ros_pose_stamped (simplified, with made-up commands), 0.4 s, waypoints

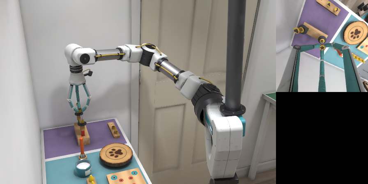R 652 -335 1005, 0 0 -100, -33 94 0, 16, tips 0 -14 199, 13 8 199, -12 7 199. Base. Camera 348 857 1664, 1 -91 -42, -100 -2 2
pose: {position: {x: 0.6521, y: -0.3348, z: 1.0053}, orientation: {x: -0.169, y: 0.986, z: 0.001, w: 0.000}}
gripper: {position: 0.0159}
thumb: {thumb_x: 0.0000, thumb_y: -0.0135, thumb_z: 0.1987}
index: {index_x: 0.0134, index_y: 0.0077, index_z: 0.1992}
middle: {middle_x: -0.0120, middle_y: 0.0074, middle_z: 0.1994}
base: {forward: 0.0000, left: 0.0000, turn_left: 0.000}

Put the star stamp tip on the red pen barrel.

pose: {position: {x: 0.6483, y: -0.3395, z: 0.9951}, orientation: {x: -0.169, y: 0.986, z: 0.001, w: 0.000}}
gripper: {position: 0.0015}
thumb: {thumb_x: 0.0000, thumb_y: -0.0010, thumb_z: 0.1943}
index: {index_x: -0.0038, index_y: -0.0020, index_z: 0.1925}
middle: {middle_x: 0.0050, middle_y: -0.0033, middle_z: 0.1920}
base: {forward: 0.0006, left: 0.0004, turn_left: 0.000}
